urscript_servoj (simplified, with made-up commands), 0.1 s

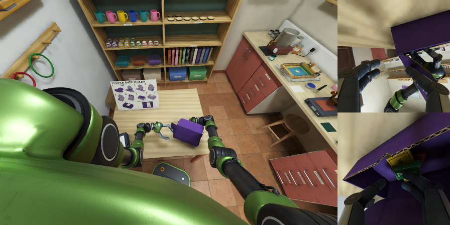R joints -13 25 38 63 -65 110, 493 24 869, -39 34 -86, -47 -87 -14, 34, tips 0 -25 145, 12 27 147, -12 24 146. L joints 29 -1 56 92 -82 117, 393 140 905, -2 -94 -34, 94 -13 32, 54, tips 0 34 145, 12 -37 147, -12 -37 147. Torso joints 823. Base. Camera 93 28 1812, 47 19 -86, 38 -93 0
right: servoj([-0.2223, 0.4285, 0.6687, 1.0911, -1.1346, 1.9259])
right: rq_move(187)
right: set_thumb([0.000, -0.025, 0.145])
right: set_index([0.012, 0.027, 0.147])
right: set_middle([-0.012, 0.024, 0.146])
left: servoj([0.5038, -0.0244, 0.9742, 1.6001, -1.4324, 2.0387])
left: rq_move(145)
left: set_thumb([0.000, 0.034, 0.145])
left: set_index([0.012, -0.037, 0.147])
left: set_middle([-0.012, -0.037, 0.147])
set_torso([0.823])
set_base([0.000, 0.000, 0.0000])

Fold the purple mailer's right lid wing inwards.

right: servoj([-0.2169, 0.4356, 0.6251, 1.1142, -1.1272, 1.8837])
right: rq_move(169)
right: set_index([0.012, 0.044, 0.150])
right: set_middle([-0.012, 0.024, 0.147])
left: servoj([0.3743, -0.0953, 1.1279, 1.5776, -1.2323, 2.2795])
left: rq_move(135)
left: set_thumb([0.000, 0.039, 0.146])
set_torso([0.822])
set_base([0.000, 0.000, -0.0005])
